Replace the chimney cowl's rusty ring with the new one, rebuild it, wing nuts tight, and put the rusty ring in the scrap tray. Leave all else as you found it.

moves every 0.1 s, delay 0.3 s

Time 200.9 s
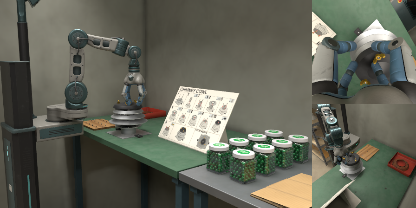C509 R472562679499600500438500578057t500464657i535500658m500541658r464500657e404479663

R474500502m500494499
R479500514
R492501524
R505501525m500505501
R517501518m500507502
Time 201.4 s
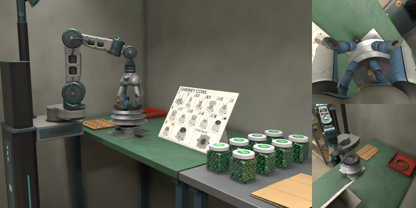C509 R465562671500600500439500579048t500464657i535500658m500531656r464500657e396479660

R525500508m500507502
R524500493m500504501
R517500481
R503500476m500497499
R491501477m500495499
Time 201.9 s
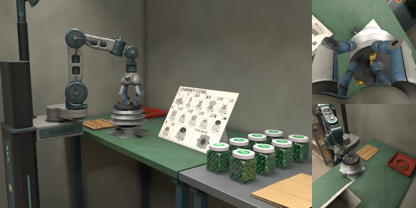C509 R468562680499600500438500578054t500464657i535500658m500538658r464500657e401479663

R480501486m500493499
R473500496m500494499
R476500509m500496499
R486501521m500501500e492500497
R501501525m500504501
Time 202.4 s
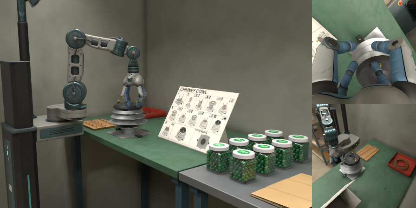C509 R469562671500600500439500579053t500464657i535500658m500537658r464500657e400479661

R511501521m500506502
R512500513m500507502
Rm500505501
R501500500
hold
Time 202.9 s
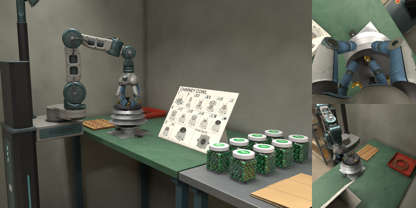C509 R464562679500600500438500579049t500464657i535500658m500532657r464500657e398479661

R499500501t500505500i494500500r505500500
R496498502500502500500t500511500i488500500r511500500
R492497504500504500500t500511500i488500500m500500501r511500500
R490497505500505500500i494500500m500499500r510500500
R492497504500504500500t500505500i500500499m500499500r504500500
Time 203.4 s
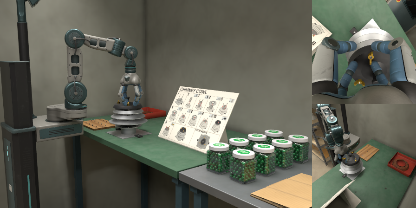C509 R466562681500600500438500579052t500466657i534500658m500537657r465500657e399479662

R496499502t500501500i498500499m500498499r499500500
R499501501t500503499i492500498m500492498r504500498
Rt500501500i496500500m500495500r502500500
R500502500m500489501
R500503500m500490501
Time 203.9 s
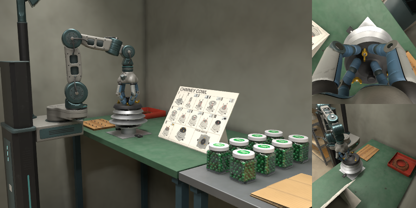C509 R462561683500600500443500582039t500478657i525500657m500536658r477500657e395479661

R500503500t500502499i497500499m500498499r502500499
R500502500t500506498i491500497m500497497r507500497
Rt500504501i496500501m500495500r504500501
Ri498500501m500497501
Rt500503501i504500501m500498501r501500502
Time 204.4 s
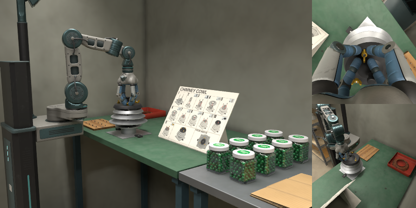C509 R462562683500600500443500582026t500479657i520500657m500524658r479500657e396479661

Rt500505499m500496500r504500500
Rt500506500m500495500r505500500
Rt500501500r505500500
Rt500499500m500495500r501500500
Rm500495500r500500499
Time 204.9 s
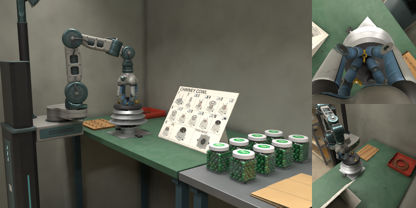C509 R462562683500600500443500582016t500485658i519500657m500521657r484500658e396479661

Rt500502499m500499500r502500499
Rt500506498i495500498m500496498r508500497
R500501500500502500500m500496497
R499500500500513500500
R499500500500526500500m500495497r507500497
R499501500500538500500t500505497i498500499m500494497r508500496
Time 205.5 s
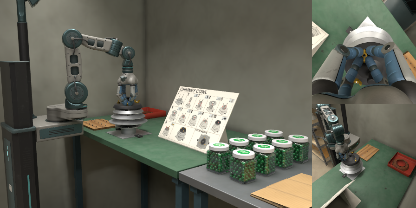C509 R462562683500600500443500582011t500486658i519500657m500516658r486500658e396479661

R499500500500547500500t500506497i498500499m500493497r509500496
R500500501500550500500
R500500501500551501500m500493496
R500500501500551501500
R500500501500551500500e499500503
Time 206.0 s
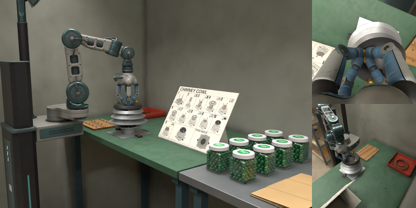C509 R462562682500600500493500600010t500487658i516500656m500516657r487500658e395479662

R500500501500551500500
R500500501500551500500
R500500501500551500500t500505498i500500501m499494497r507499496
R500500501500550499500t500504498i501500501m499495498
R501500501500549499500t500505497i498500499m499494497
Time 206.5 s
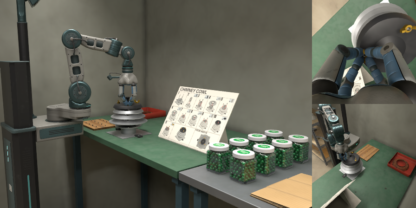C509 R462562682500600500577500564010t500487658i516500655m500516657r487500658e395479665

R501500501501547500500t500506497i497500498m499492496r508500496
R501500501501543500500m499492496e499501504
R501500501500538500500m499492496
R501500501500532500500m499492496
R501500501500525499500i499500500m499492496
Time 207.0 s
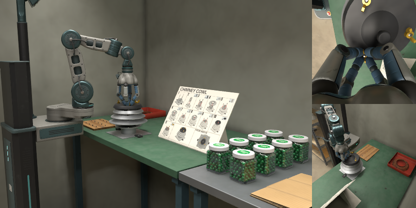C509 R462562682500600500598500479012t500486658i515500655m500517657r487500658e393480669

R501500501500515499500
hold
hold
Rt500505498m499493497r506500497
R501499500t500502499i500500499m500498499r502500499
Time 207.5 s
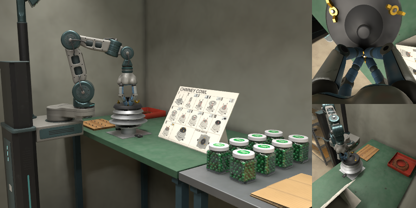C509 R462562683500600500576500435012t500486658i514500655m500517657r487500658e393481671

Rt500499500i501500500m500501500r499500500
Rt500497500i503500500m500503500r497500500
Rt500495500i506500501m500505500r495500500
Rt500491500i507500502m500507500r491500500
R501498501t500492499i504500502m500507500r493500500
R501490501t500494499i502500502m500503500
R500479500t500495500i506500501m500502500r494500500
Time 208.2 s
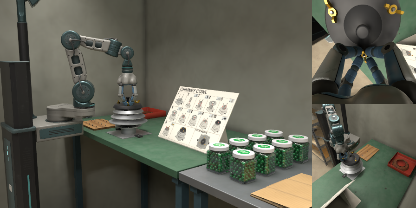C509 R462562683500600500575500434021t500481658i518500655m500522658r483500658e392481671

R497467498t500486500i517500500m500513500r484500500
R494457496t500477500i527500500m500523500r474500500
R487456490
R480460485
R479469484
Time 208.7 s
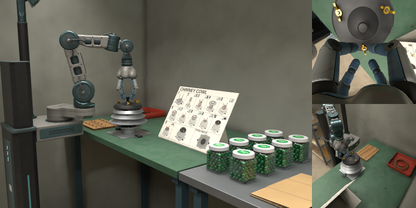C509 R462554682500600500575500434040t500470658i527500657m500529658r472500658e390481671

R482479487e488503493
R490490493
R496497497
hold
hold
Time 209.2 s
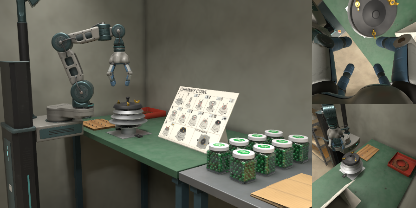C509 R452534676501600500575499434079t500451657i549500657m500549658r451500658e382483669

hold
hold
hold
hold
hold
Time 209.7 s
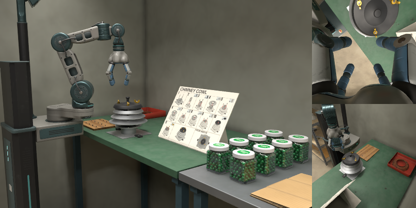C509 R452534675500600500575500434079t500451657i549500657m500549658r451500658e381483668

hold
hold
hold
hold
hold
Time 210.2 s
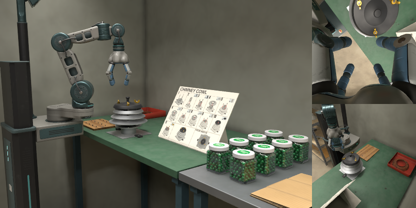C509 R452534675500600500575500434079t500451657i549500657m500549658r451500658e381483668

done
